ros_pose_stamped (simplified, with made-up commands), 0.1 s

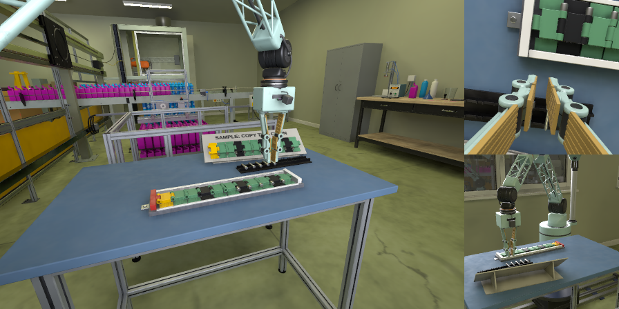R 526 -668 71, -2 2 -100, -1 100 2, 16. Camera -152 -304 324, 91 -29 -31, -31 -95 -3
pose: {position: {x: 0.5259, y: -0.6678, z: 0.0711}, orientation: {x: 0.004, y: -1.000, z: -0.010, w: 0.007}}
gripper: {position: 0.0164}

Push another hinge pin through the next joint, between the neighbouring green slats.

pose: {position: {x: 0.5517, y: -0.7013, z: 0.0608}, orientation: {x: 0.005, y: -1.000, z: 0.001, w: -0.002}}
